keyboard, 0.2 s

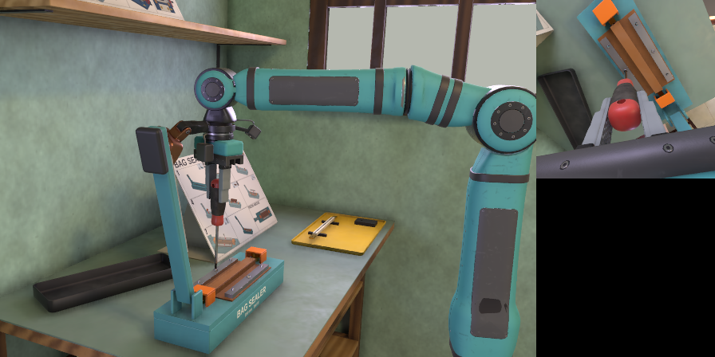R -100 260 1039, 0 100 1, 69 1 -72, 31. Camera 1305, 1 21 98, 100 -3 0

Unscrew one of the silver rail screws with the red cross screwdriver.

> q24 x9
